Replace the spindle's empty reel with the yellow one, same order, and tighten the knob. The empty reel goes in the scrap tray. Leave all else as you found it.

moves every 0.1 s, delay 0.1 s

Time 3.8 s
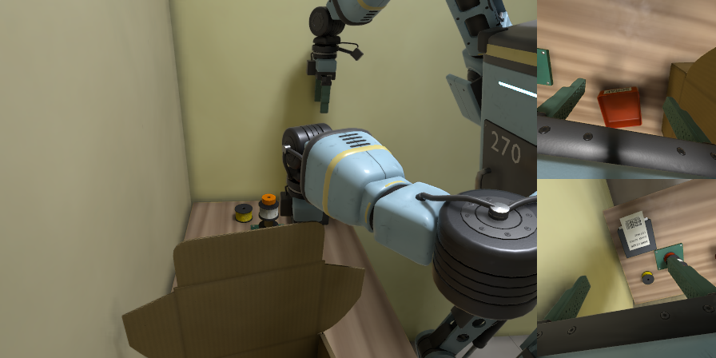C527 R536568492500600500501500400110e582477442 L516610386500600501501501400110e553557318

hold
L501497500
L504492499499500500500
L508483498
L512474498
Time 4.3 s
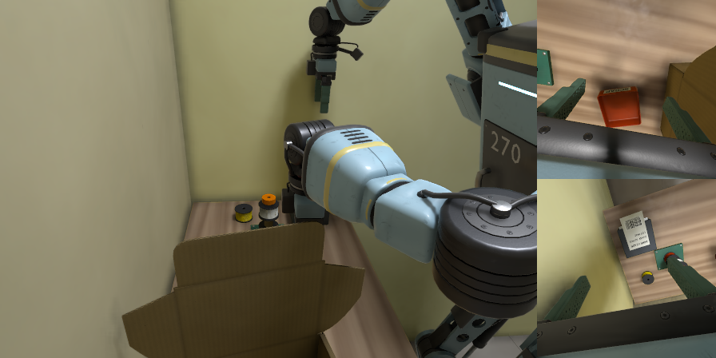C527 R536568492500600500501500400110e582477442 L517608386500600500501500400110e553556318

L515466498
L518460498
L519457497
L519456497e500469492
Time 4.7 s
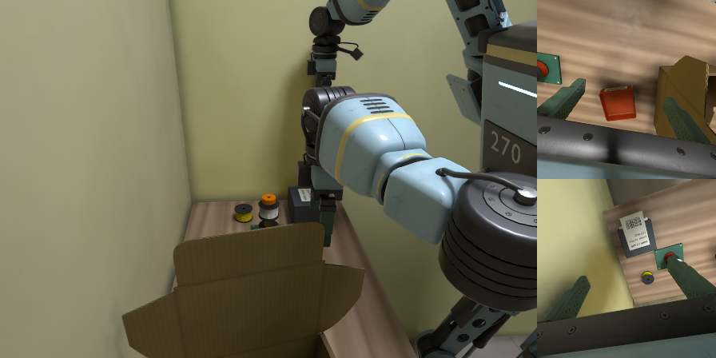C527 R536568492500600500501500400110e582477442 L523594385499600500501500400110e553550315

L518460497e500463492
L516465497e502463493
L512474498e502473496
L507480499e502483498
